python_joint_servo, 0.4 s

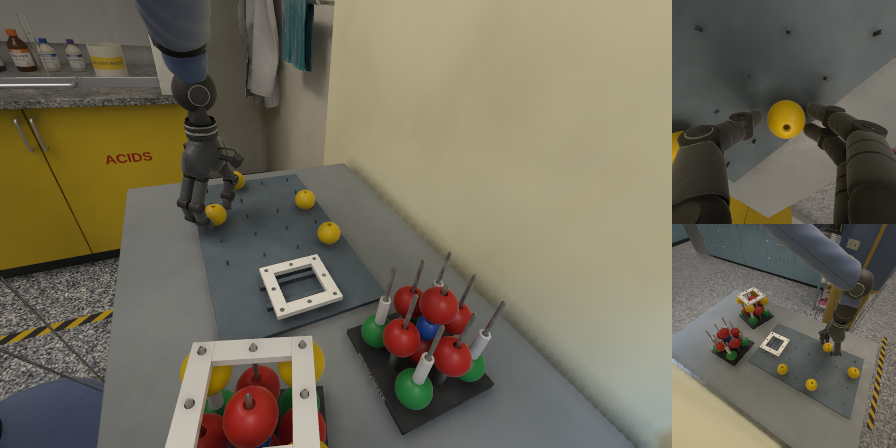R joints 105 11 -113 113 -66 6 -37, 616 86 46, 0 0 -100, -68 -74 0, 56, tips 0 -40 177, 15 39 178, -15 39 178. Torso joints 688. Base. Camera 628 -567 471, 34 74 -59, 93 -35 9
arm.servo_j([1.840, 0.186, -1.980, 1.968, -1.147, 0.104, -0.648])
arm.gripper.move(0.056)
arm.move_thumb(0.000, -0.040, 0.177)
arm.move_index(0.015, 0.039, 0.178)
arm.move_middle(-0.015, 0.039, 0.178)
torso.move(0.688)
base.move(0.000, 0.000, 0.000)

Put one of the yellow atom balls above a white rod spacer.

arm.gripper.move(0.030)
arm.move_thumb(0.000, -0.026, 0.177)
arm.move_index(0.015, 0.025, 0.178)
arm.move_middle(-0.015, 0.025, 0.178)
